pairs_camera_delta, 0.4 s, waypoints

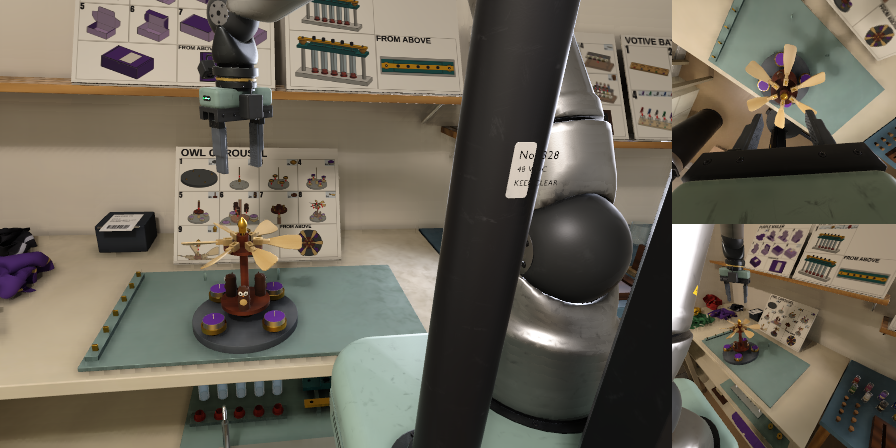R -162 -103 715, -4 93 36, 63 -26 73, 60. Camera 1295, 4 -93 -36

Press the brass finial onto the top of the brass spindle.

done
